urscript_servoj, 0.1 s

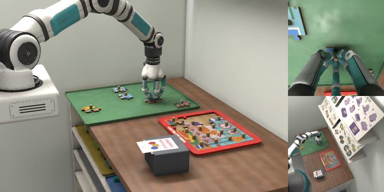R joints -32 64 62 0 54 88, 644 359 788, 0 0 -100, 55 -83 0, 12, tips 0 -13 147, 13 -4 147, 8 11 147, -9 12 147, -14 -5 147. Torso joints 662. Base. Camera -10 -1254 1423, 33 88 -34, 93 -36 0
servoj([-0.5507, 1.1171, 1.0853, -0.0028, 0.9388, 1.5358])
rq_move(236)
set_thumb([0.000, -0.013, 0.147])
set_index([0.013, -0.004, 0.147])
set_middle([0.008, 0.011, 0.147])
set_ring([-0.009, 0.012, 0.147])
set_little([-0.014, -0.005, 0.147])
set_torso([0.662])
set_base([0.000, 0.000, 0.0000])

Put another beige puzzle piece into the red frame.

rq_move(255)
set_thumb([0.000, -0.010, 0.147])
set_index([0.007, -0.002, 0.147])
set_middle([0.006, 0.007, 0.147])
set_ring([-0.006, 0.008, 0.147])
set_little([-0.009, -0.003, 0.147])
set_base([0.000, 0.000, -0.0001])
